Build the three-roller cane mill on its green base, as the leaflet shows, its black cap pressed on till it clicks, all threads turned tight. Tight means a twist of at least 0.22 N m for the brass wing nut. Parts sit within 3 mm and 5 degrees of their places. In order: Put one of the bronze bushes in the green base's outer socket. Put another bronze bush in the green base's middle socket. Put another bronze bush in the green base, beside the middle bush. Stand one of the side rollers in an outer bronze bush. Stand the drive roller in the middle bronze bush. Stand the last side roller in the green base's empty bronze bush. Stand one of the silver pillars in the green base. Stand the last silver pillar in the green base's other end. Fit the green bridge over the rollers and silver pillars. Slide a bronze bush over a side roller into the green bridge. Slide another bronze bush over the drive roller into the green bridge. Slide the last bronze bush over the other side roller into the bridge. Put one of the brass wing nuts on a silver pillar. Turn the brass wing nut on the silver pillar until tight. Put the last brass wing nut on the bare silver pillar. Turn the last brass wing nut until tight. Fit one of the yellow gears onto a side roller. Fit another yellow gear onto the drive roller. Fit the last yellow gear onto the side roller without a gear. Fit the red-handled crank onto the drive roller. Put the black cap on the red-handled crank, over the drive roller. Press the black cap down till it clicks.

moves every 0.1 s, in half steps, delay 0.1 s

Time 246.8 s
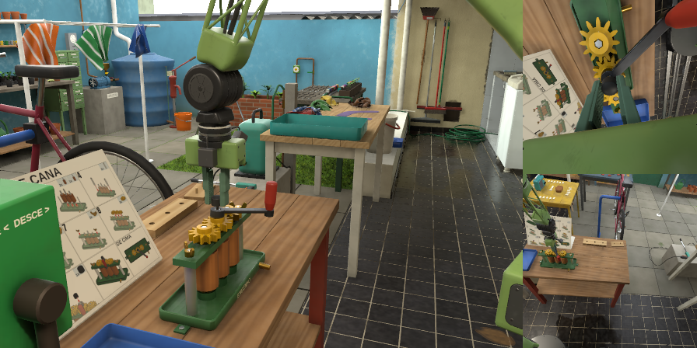C517 R478588469500600500594500465022e525422447

R497508499
hold
R500500500
hold
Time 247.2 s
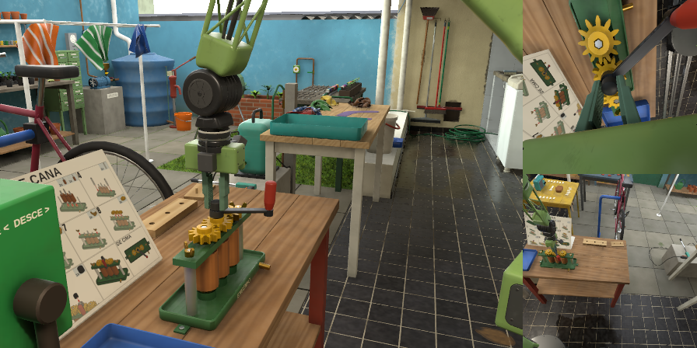C517 R478590469500600500594500465022e524423447

R500500500500500500511
hold
hold
hold
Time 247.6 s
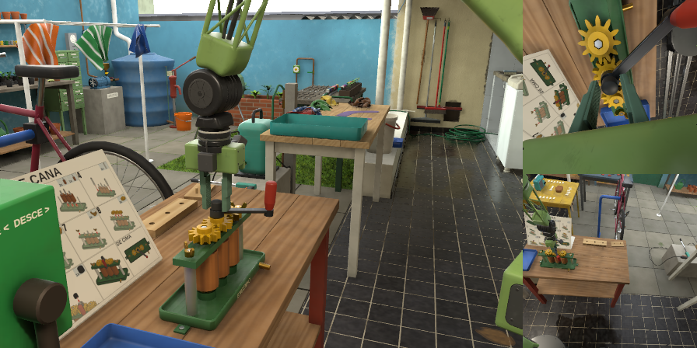C517 R478590469500600500594500465034e524423447

R500498500
R500486500
R501474502
R501470502500498500500
R501476502
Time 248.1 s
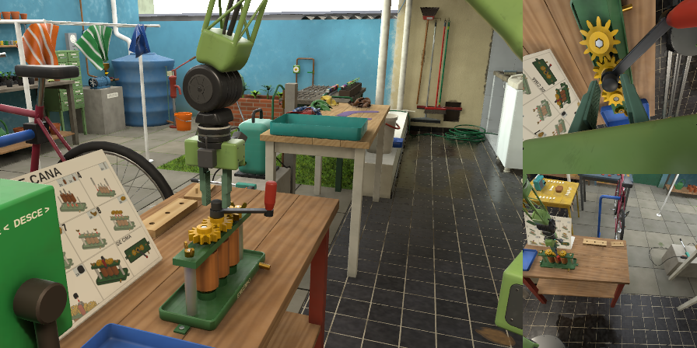C517 R478586469500600500594500466034e527420446

R500486500
hold
hold
R500502500500500500466
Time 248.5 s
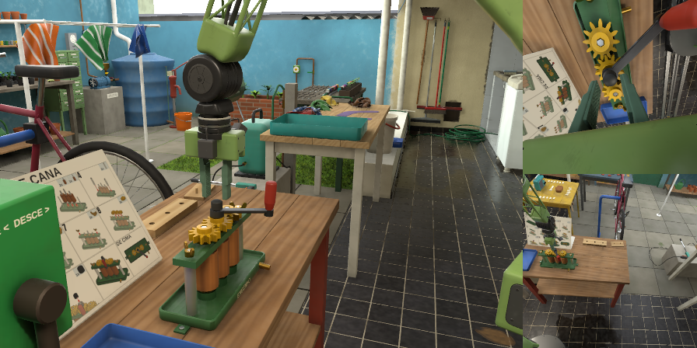C517 R478583469500600500594500466034e528418445

hold
hold
hold
hold
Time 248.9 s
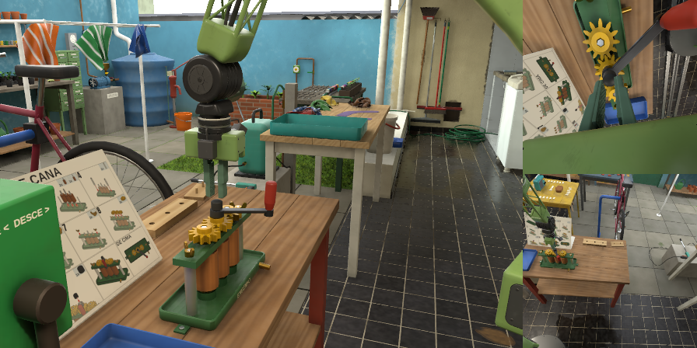C517 R478584469500600500594500466002e528419445

hold
hold
R499506498
R498514497
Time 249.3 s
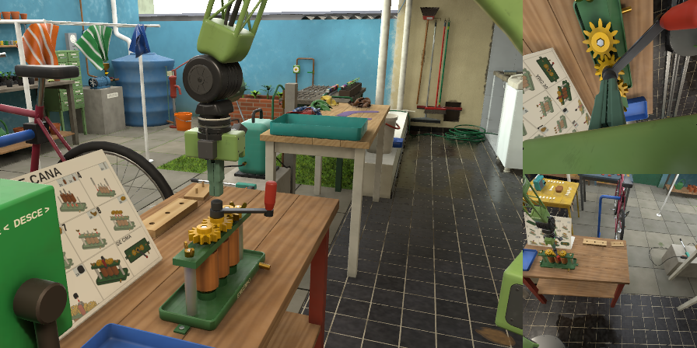C517 R478584469500600500594500466000e527419445

R496518498
R499518498
R500518500
R502522499
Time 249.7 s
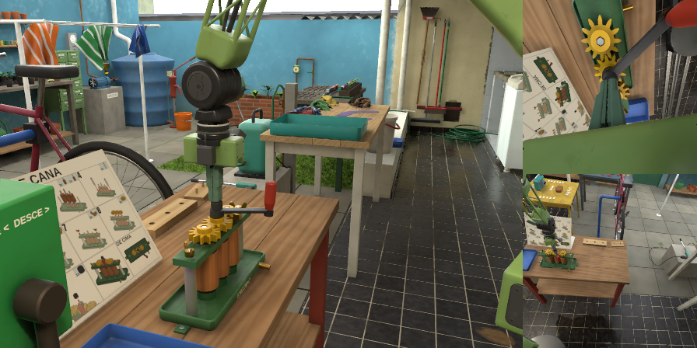C517 R478586468500600500594501466000e526421446

R500528500
R502532499
R503532501
hold
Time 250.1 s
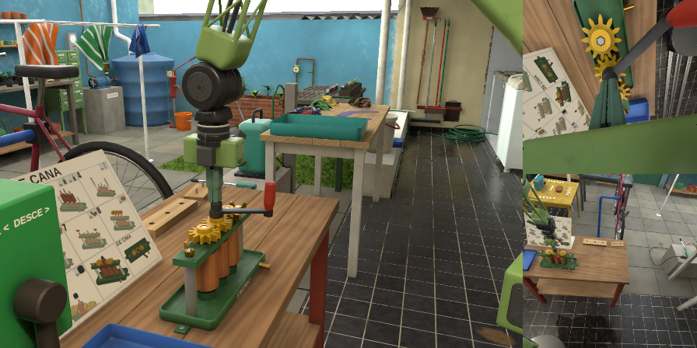C517 R477587468499600500594501466000e525421446

hold
R503516501
R503502501
R502488499
R502478499500500500528
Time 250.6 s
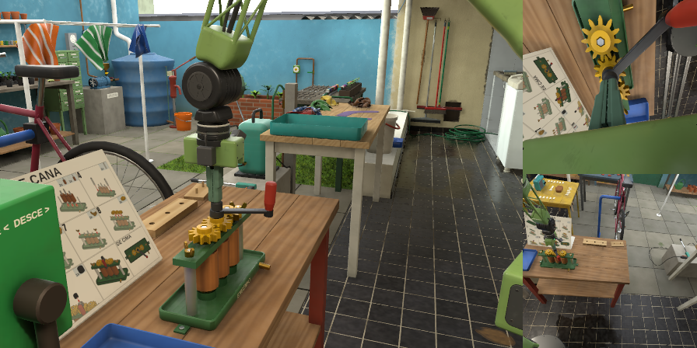C517 R478586468500600500594500466000e526420446

R502480499
hold
R498500501
hold
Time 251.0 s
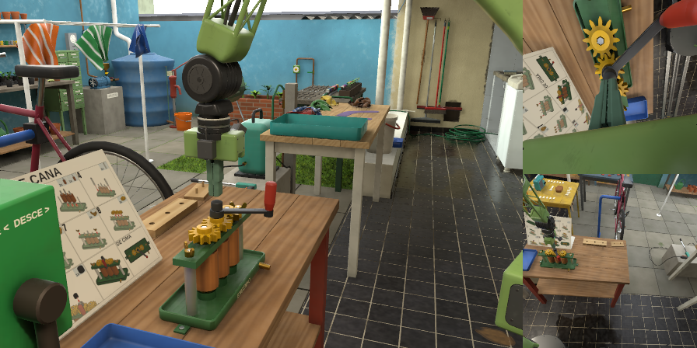C517 R478584468500600500594500466000e528418445

hold
hold
hold
hold
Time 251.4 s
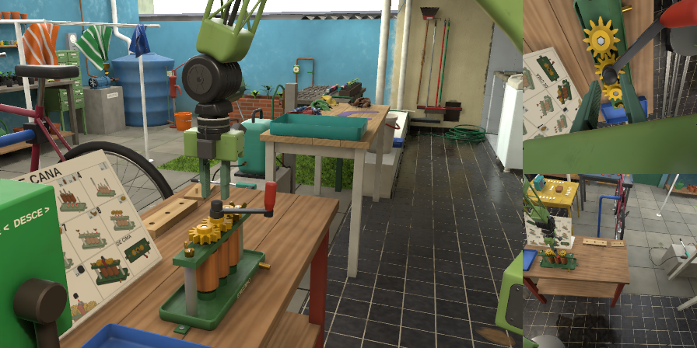C517 R478583468500600500594500466034e528418445

hold
R500502500
R500510500
R500518500
R500520500
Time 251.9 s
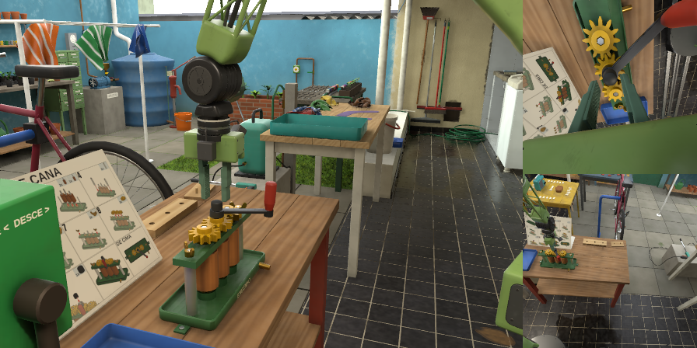C517 R478585468500600500594500466034e526420445

R500518500
hold
R500504500
R500500500500500500466
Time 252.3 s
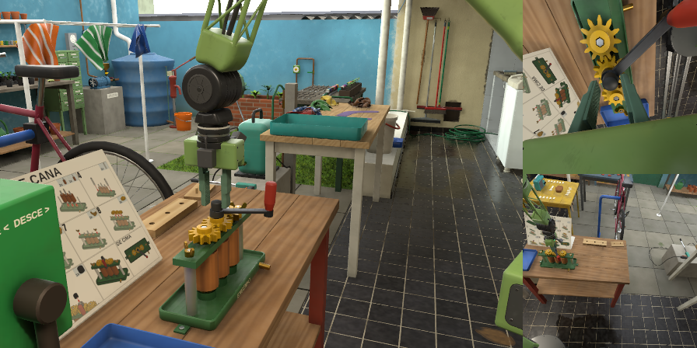C517 R478588468500600500594500466034e525421446

hold
hold
hold
hold
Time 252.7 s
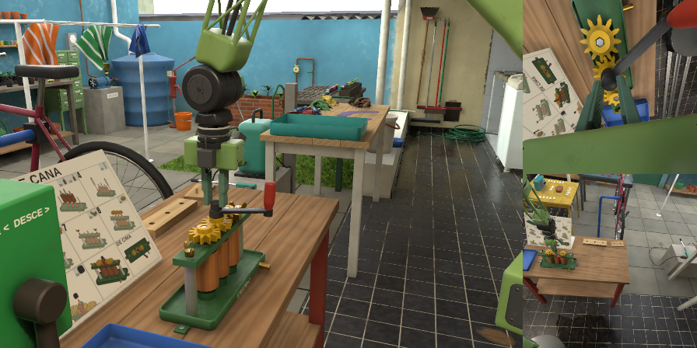C517 R478588468500600500594500466022e525421446

hold
R500502500
R500504500
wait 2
R499504498500504500500
R497504499500508500500
R497500499
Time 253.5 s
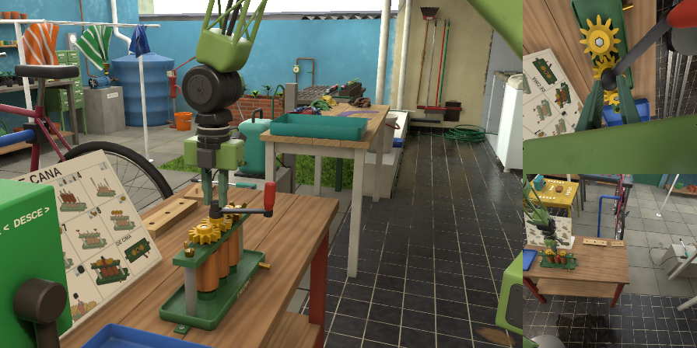C517 R477588468500600500593500464022e525422446

R497498499
hold
R500496500
hold
hold
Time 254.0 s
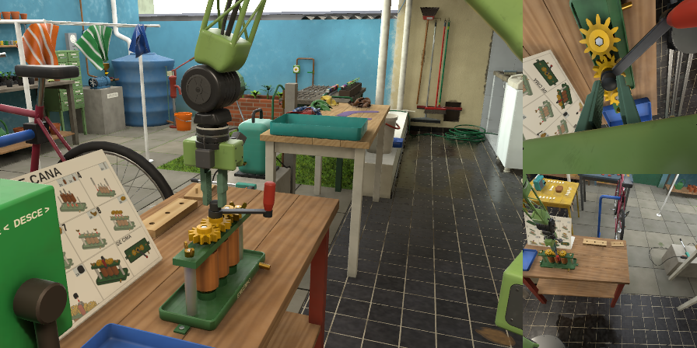C517 R477588468500600500593500463022e525421446

hold
hold
hold
R499494498
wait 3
R500486500
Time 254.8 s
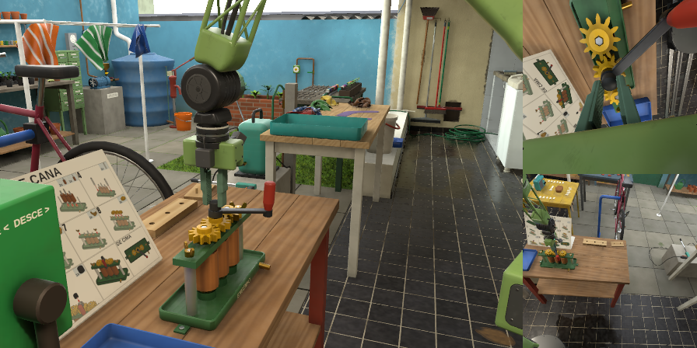C517 R477588468500600500593500463022e525421446

R501476502
R503466508500498500500
R505462511500496500500
R508468512
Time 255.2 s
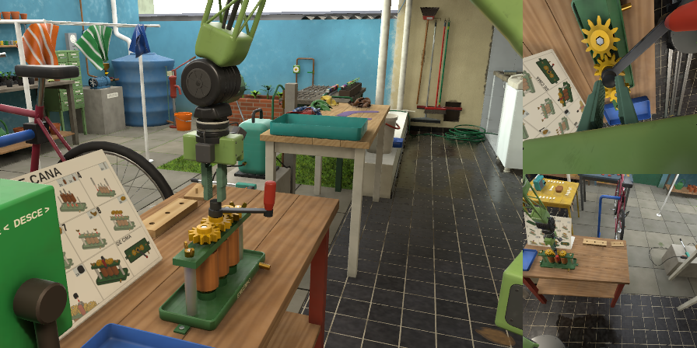C517 R477583469500600500593500464000e529417445

R507484510500498500500
hold
hold
hold
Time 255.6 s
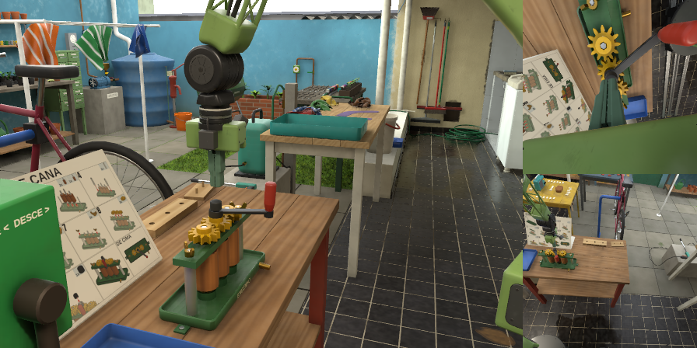C517 R478579471500600500594500465000e531416445

R500500500
hold
hold
hold
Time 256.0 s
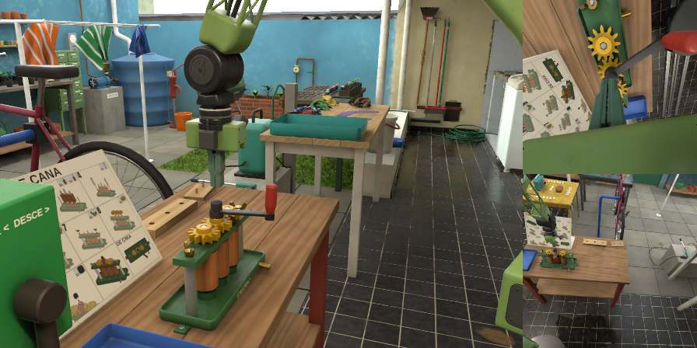C517 R478579471500600500594500465000e531416445

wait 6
R500502500
hold
R500502500
hold
